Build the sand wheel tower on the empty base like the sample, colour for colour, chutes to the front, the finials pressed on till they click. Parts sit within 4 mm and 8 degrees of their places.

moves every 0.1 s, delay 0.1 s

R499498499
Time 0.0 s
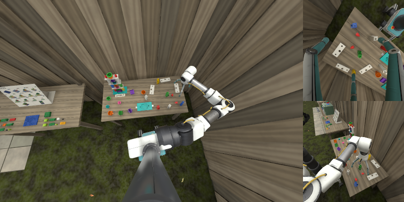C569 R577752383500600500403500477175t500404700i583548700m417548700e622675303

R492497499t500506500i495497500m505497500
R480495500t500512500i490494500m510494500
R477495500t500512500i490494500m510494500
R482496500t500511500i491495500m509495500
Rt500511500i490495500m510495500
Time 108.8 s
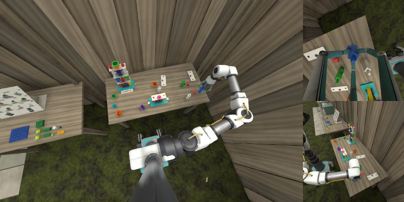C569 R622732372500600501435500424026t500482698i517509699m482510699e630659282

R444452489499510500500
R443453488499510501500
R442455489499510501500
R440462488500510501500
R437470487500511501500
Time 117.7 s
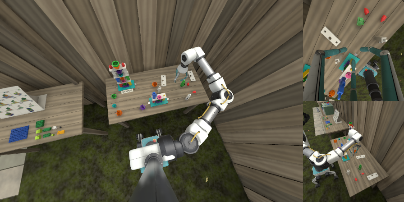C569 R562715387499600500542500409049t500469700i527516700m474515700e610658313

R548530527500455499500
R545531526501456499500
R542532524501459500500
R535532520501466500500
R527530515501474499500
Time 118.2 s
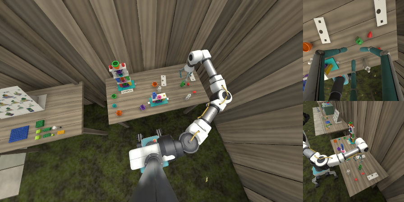C569 R581728399500600499586500449049t500469700i527516700m474515700e609661314

R515525509501483499500
R507517504
R502509500
hold
hold
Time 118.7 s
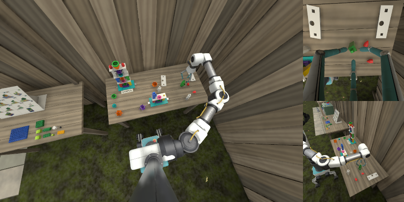C569 R587737402500600499594500467049t500469700i527516700m474515700e608664315

R499499499
hold
hold
R498502499e497499504
R497506499500501500500
R497515499500502500500
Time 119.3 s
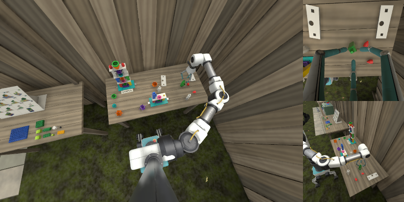C569 R587738402500600500594500467049t500469700i527516700m474515700e608663315

R497524499
R498531498
R498531499t500502499i498499499m502499499
R498525498t500502500i498499500m501500500
R499516499
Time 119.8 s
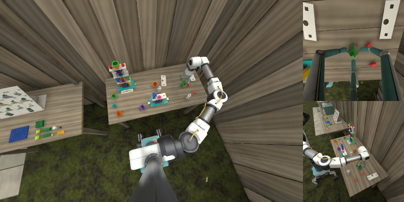C569 R586749402500600499594500465047t500470699i526515699m475515699e607667315

R499508498
hold
hold
Rt500503500i497498500m503498500
Rt500509500i492495500m508495500
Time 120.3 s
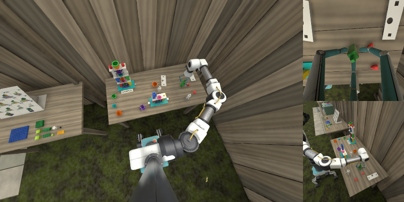C569 R586752402500600500594500465046t500471700i525515700m475515700e606668315

Rt500502499i497498499m503498499
Rt500508498i490494497m509494497
Rt500504500i497498500m503498500
Rt500503501
Rt500501499i499499500m503498499
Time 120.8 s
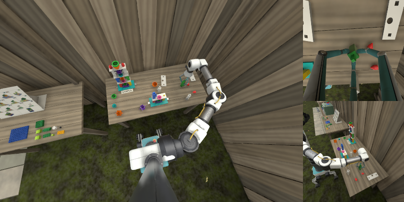C569 R586752402500600500594500465029t500478699i516509698m482511699e607668315

Rt500507497i490494496m511492495
Rt500514495i483490493m519488492
R499499499t500515495i482491493
R499498499i484492494m518488493
R499495499t500512497i487494496m514489495
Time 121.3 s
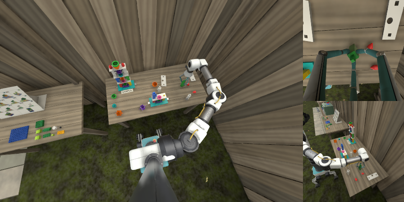C569 R586752402500600500594500465025t500479698i514508698m483511698e606668315

R499490499t500508498i491495497m511490496
R499481499
R499476498
R499476499
R499481498
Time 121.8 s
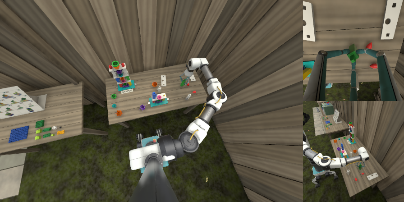C569 R586748402500600500594500465026t500479698i514508698m483511699e607666315

R499487499
hold
hold
hold
hold
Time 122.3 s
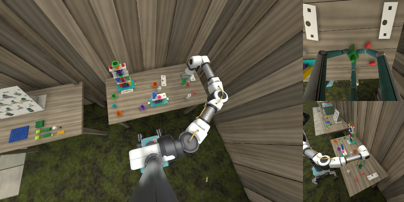C569 R586743402500600500594500465026t500479698i514508698m483511699e607665315

R496497495500504500500
R492494492500508500500
R483489485500517500500
R475484479500524500500
R466479473500532500500i492496497m512489495
R460476469500538500500
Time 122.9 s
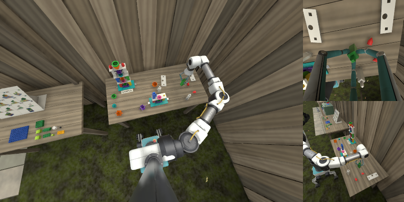C569 R582741398500600500587500451026t500479698i514508698m483511699e609664313

R458474466500542500500
R456473465500543501500
R456473465500543501500t500511497i490495497m514488494
R456473465500543501500t500513496i488493496m516487493
R456474465499543500500t500515496i486492495m518486492e499494501
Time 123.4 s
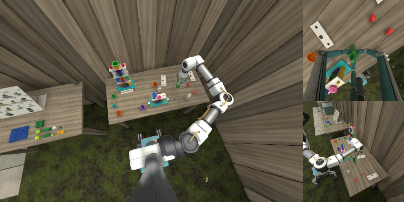C569 R563730385500600501542501409026t500479698i514508698m483510698e613662310

R456474465499543500500e497492504
R456474465499543500500
R457474465499544501500
R457474465499544501500
R457474465499543501500
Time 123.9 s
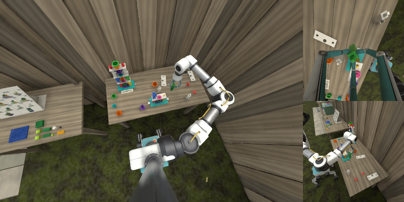C569 R547721372500600501489501401025t500479698i514508698m483510698e612659311

R458477466499541500500
R461482469499539500500
R468491474499532500500
R476499480499524500500
R485506488500515500500
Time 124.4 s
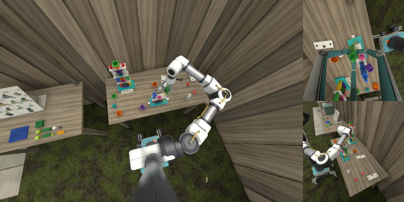C569 R531713359500600500437500422025t500479698i514508698m483510698e607657316

R492508493
R497507497500503501500i487493496m518485492
hold
hold
hold
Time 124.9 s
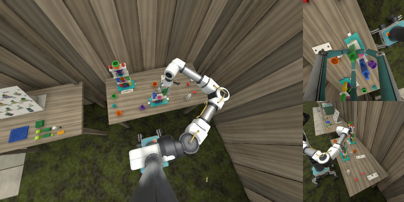C569 R527716356499600500427499431025t500479698i514508698m483510698e606659317

hold
R499499499500500499500
R499500498
R499501498501501499500
R499503498501501499500
R499504498
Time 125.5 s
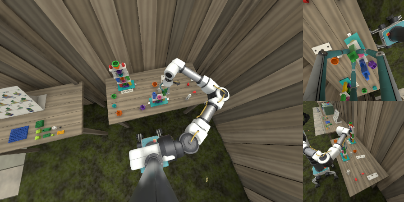C569 R528716356500600500427500432025t500479698i514508698m483510698e606659317

R499505498
R499505499
R499505499
R500505499t499515495i488493496m518484491
R500506499
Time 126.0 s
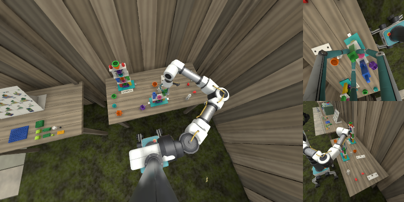C569 R527719356500600501427501432025t500479698i514508698m483510698e606660317

R500506499
R499505499
R499504499
R499503499
R499502499
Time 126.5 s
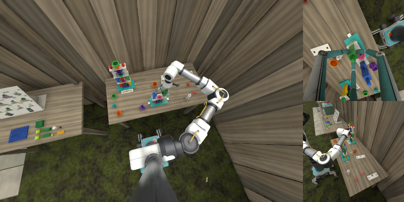C569 R528721356500600501427501432025t500479698i514508699m483510698e606661317

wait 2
Rt500508498i494497498m509492496
Rt500500501i500500501m500500501
Rt500499500i501500500m499500500
Rt500499500i502501500m499501500
R499500498t500498499m499501499
Rt500498500i502502500m498501500
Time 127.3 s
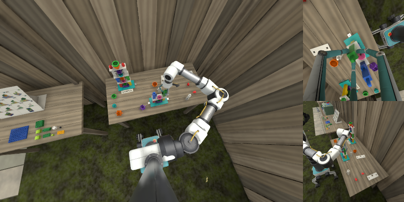C569 R528722356500600501427501432029t500477699i515508699m481511698e606661317

Rt500496500i503502500m497501500
Rt500498500i504502500
Rt500499501i506503501m498501501
Rt500499501i505503501m498501501
Rm498501501
